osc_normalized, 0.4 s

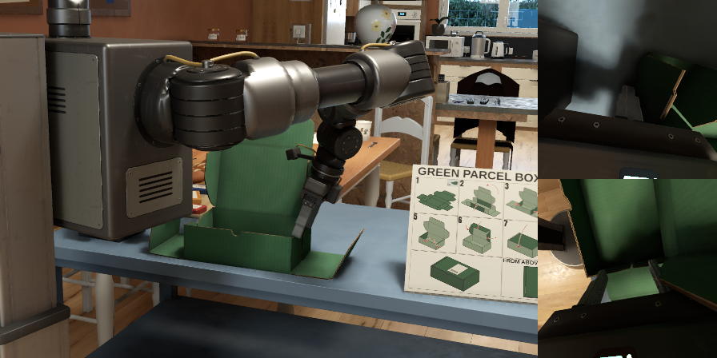R 557 -118 885, -10 32 -94, 96 28 -1, 72. L 483 218 816, 7 -4 -100, 27 -96 6, 0. Base. Camera -698 -875 1314, 81 55 -22, 56 -83 2

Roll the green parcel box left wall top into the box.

[-0.001, 0.007, -0.003, 0.000, 0.000, 0.000, -0.31, 0.041, -0.091, 0.252, -0.458, -0.343, 0.060, 1.00, 0.000, 0.000, 0.000]
